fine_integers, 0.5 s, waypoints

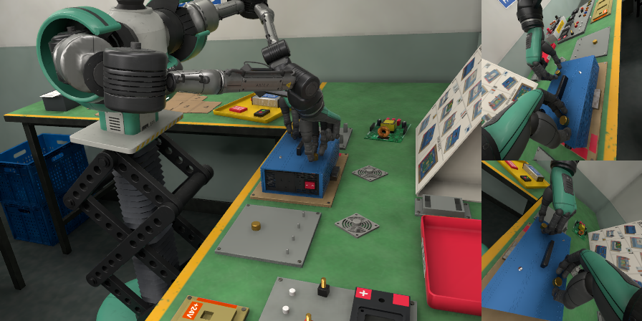R 495 -29 93, 0 -1 -100, 20 98 -1, 26, tips 15 26 124, 24 67 125, 6 67 125, -10 41 65, -22 40 58. L 413 111 89, 1 2 -100, -69 73 1, 27, tips 14 -26 124, 24 -67 125, 7 -67 125, -10 -40 66, -22 -40 58. Base. Camera 670 -931 492, -34 85 -41, 94 34 -8
49540,-2867,9277,3220,31201,-173,2618,1492,2605,12413,2412,6722,12495,579,6724,12535,-986,4105,6519,-2168,3965,5848,41272,11067,8931,-11533,29099,228,2665,1442,-2557,12419,2395,-6715,12520,651,-6730,12547,-993,-4037,6552,-2197,-3953,5771,0,0,0

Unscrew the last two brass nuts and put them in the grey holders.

49372,-2839,9135,13520,28316,-189,2646,1478,2617,12412,2410,6727,12493,578,6729,12531,-987,4003,6553,-2130,3864,5986,41498,11205,8942,-1223,31273,184,2701,1459,-2567,12420,2393,-6721,12519,648,-6724,12550,-996,-4037,6564,-2186,-3968,5863,-7,-3,0
